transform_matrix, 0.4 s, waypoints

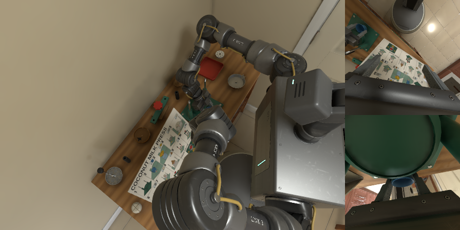R 329 -262 898, -52 19 -83, -36 -93 0, 52. L 326 25 1207, 0 0 -100, -10 100 0, 110. Base. Camera 308 251 1993, 19 -38 -91, -97 -20 -11
right matrix: 0.777 -0.355 -0.519 0.329 -0.297 -0.935 0.195 -0.262 -0.555 0.003 -0.832 0.898; gripper: 0.052
left matrix: -0.995 -0.100 -0.001 0.326 -0.100 0.995 0.000 0.025 0.001 0.000 -1.000 1.207; gripper: 0.110
base: 0.000 0.000 0.000

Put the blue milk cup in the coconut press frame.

right matrix: 0.778 -0.355 -0.519 0.329 -0.297 -0.935 0.194 -0.262 -0.554 0.003 -0.833 0.891; gripper: 0.064
left matrix: -0.995 -0.100 -0.001 0.325 -0.100 0.995 0.000 0.025 0.001 0.000 -1.000 1.207
